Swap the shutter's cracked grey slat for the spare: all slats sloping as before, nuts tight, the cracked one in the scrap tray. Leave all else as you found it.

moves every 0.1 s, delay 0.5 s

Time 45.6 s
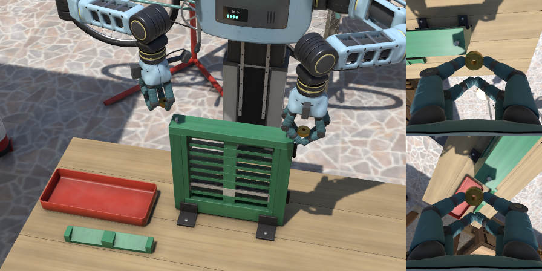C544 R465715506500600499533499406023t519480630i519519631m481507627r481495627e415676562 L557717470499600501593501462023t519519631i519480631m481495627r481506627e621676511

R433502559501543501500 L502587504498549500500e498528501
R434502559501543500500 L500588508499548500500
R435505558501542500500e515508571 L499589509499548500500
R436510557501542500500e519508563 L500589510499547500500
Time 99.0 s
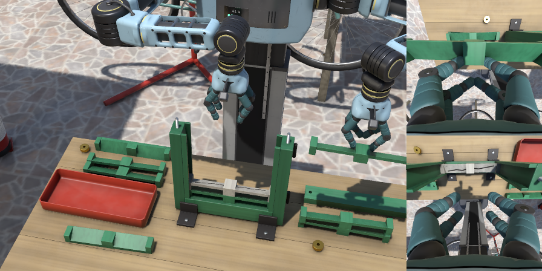C544 R516729501499600501402499521042t519471631i519529631m481528631r481471631e447681533 L593737483499600496402500522025t518520630i519479631m481495626r481505626e649684537

R497573502 L499572503
R497557502 L499556503
R497540502 L498539503
R497523502 L498522502
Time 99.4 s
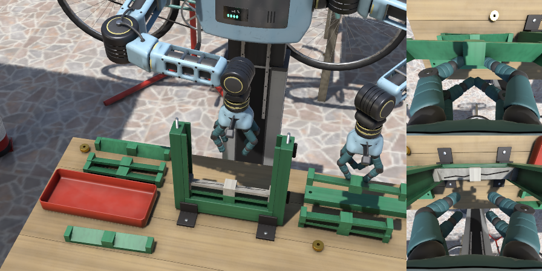C544 R517756499499600501402499521042t519471631i519529631m481528631r481471631e449693533 L594764483500600496402501522025t518520630i519479631m481495626r481505626e648689536

R498511501
hold
hold
hold
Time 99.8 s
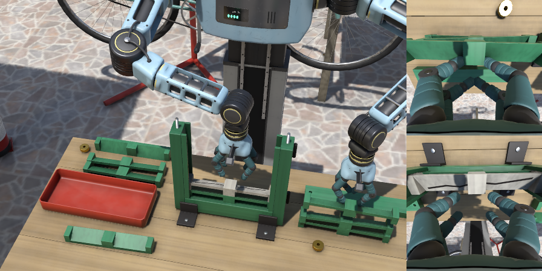C544 R517776500500600501402499521042t519471631i519529631m481528631r481471631e452702534 L594784483500600496402501522025t518520630i519479631m481495626r481505626e644695532

hold
hold
Lt501478491i499535481
R498499502 L498499501
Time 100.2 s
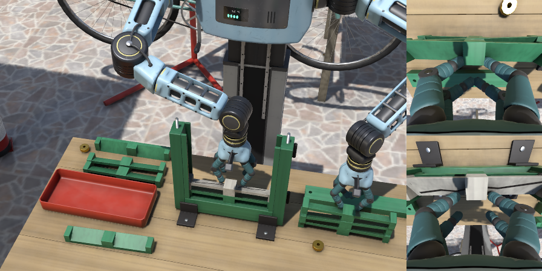C544 R517778500500600500402500521042t519471631i519529631m481528631r481471631e452703534 L594786483500600496402501522025t518520630i519479631m481495626r481505626e644696532

R497499502
hold
hold
hold
hold
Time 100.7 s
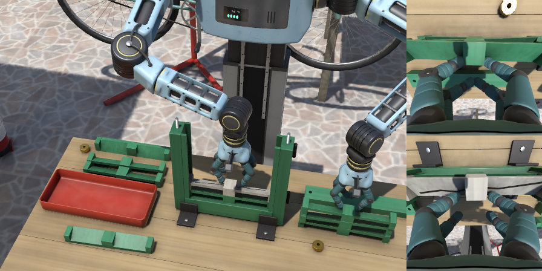C544 R517779499500600500402500521042t519471631i519529631m481528631r481471631e452703534 L594787483500600496402501522025t519520630i519479631m481495626r481505626e644696532

Rt500511500i500488500m500489500r500512500 Lt500489497i499519493m500509496r500491496
R499500501 L499498501t499500500i500499500m500501500r500501500
Rt500502499i500496499m500496499r500503499 Lt500502500i500498500m500498500r500502500
Rt500507497i500487495m500488496r500512496 Lt500504500i500496500m500496500r500504500
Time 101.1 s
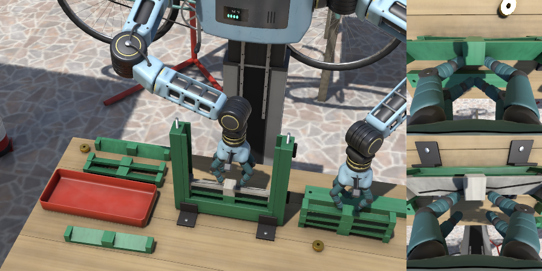C544 R516778500500600500402500521042t519471631i519529631m481528631r481471631e451703535 L593787483500600496402501522025t519520630i519479631m481495626r481505626e644696531

Rt500516493i500474488m500477489r500523489 Lt500508500i500493500m500485502r500513502
Rt500522491i500467484m500470485r500530485 L499498502t500508500i500492500m500483503r500516503
Ri500469485m500479489r500520489 L499497502t500504500i500497500m500484503r500516503
Rt500523491i500466483m500484491r500516491 L499495502m500489502r500511502
L500488501m500493502r500507502
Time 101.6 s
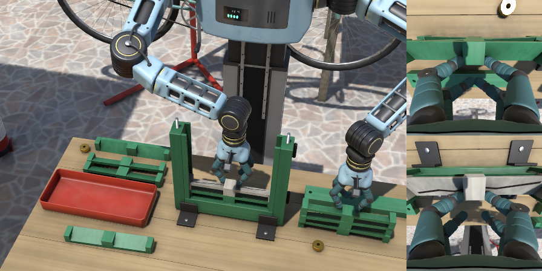C544 R516778500500600500402500521029t519477631i519523631m481520631r481480631e451703535 L593786483500600496402501522030t519522631i519476631m481493627r481508627e644696531

R499495501 L500479501
R499482501 L500467501
R499466501 L499457501
R499452501 L499449502
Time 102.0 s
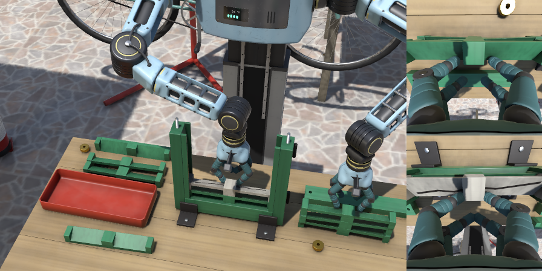C544 R516779500500600500402500521025t519479629i519521630m481505625r481495625e451703535 L593786483500600495402501522044t519530631i519470631m481477630r481523629e644695532

R500442501 L499445502
R499438502 L499442501
R500436502 L499442501
R499436501 L500442501
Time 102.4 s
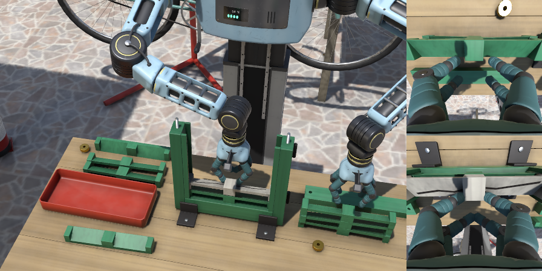C544 R516776500500600500402500521025t519479629i519521630m481505625r481495625e450702534 L593779483500600495402501522043t519530631i519471631m481472631r481528631e646693534

R499435501 L500441501
R499435501 L499441501
R499435502 L499442502
R499436502 L499445502
